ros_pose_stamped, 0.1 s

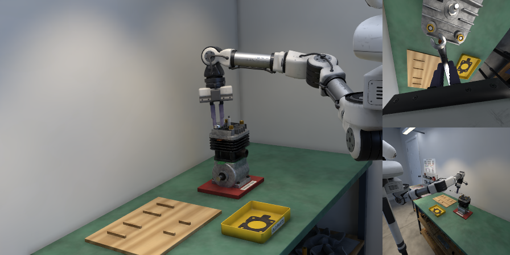R 791 -189 270, -10 10 -99, -87 -50 4, 13. Base. Camera -60 1241 680, 54 -80 -25, -84 -55 -6
pose: {position: {x: 0.7913, y: -0.1891, z: 0.2699}, orientation: {x: -0.862, y: 0.502, z: 0.069, w: 0.017}}
gripper: {position: 0.0132}
base: {forward: 0.0000, left: 0.0000, turn_left: 0.000}

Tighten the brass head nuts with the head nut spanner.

pose: {position: {x: 0.7911, y: -0.1896, z: 0.2699}, orientation: {x: -0.863, y: 0.501, z: 0.069, w: 0.017}}
gripper: {position: 0.0000}
base: {forward: 0.0001, left: 0.0000, turn_left: 0.000}
